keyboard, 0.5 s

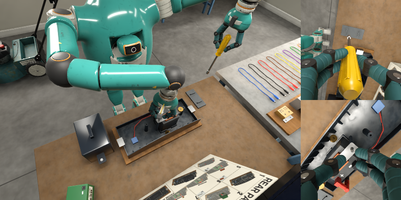R 79 557 297, -3 100 0, -96 -3 29, 14, tips 0 -16 145, 12 15 146, -12 15 147. L 327 378 532, 0 100 0, 61 0 -79, 13, tips 0 16 145, 12 -12 145, -12 -16 146. Base. Camera 742, 5 83 55, 100 -6 0

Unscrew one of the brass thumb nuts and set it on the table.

R> a3 s1 e62 z19 thumb 0 -8 0 index 0 9 0 middle 0 8 0 L> x13
